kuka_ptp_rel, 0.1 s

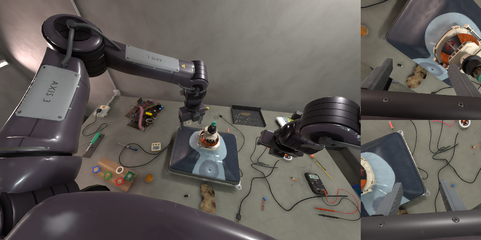R joints 125 57 -123 133 -79 -15 -3, 444 -264 473, 41 -19 -89, -27 -96 8, 58. L joints 114 17 -120 94 -65 21 23, 500 65 433, 1 -1 -100, 61 -80 1, 88. Torso joints 867. Base. Head 15 50. Camera 132 20 913, 62 17 -77, 26 -97 0

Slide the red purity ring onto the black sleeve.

R: PTP_REL {A1 -0.03, A2 -0.13, A3 0.03, A4 -0.06, A5 0.00, A6 0.04, A7 0.07}
L: PTP_REL {A1 0.25, A2 4.06, A3 -1.26, A4 4.14, A5 0.73, A6 -2.14, A7 -2.14}
